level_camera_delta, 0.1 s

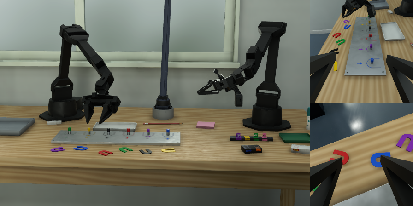R -225 462 1693, -20 70 -68, -93 8 35, 50. L 179 371 1781, -91 42 -3, 4 15 99, 66. Camera 562, 0 23 97, 100 0 0

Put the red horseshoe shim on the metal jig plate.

R515513480504514505500 L500500500
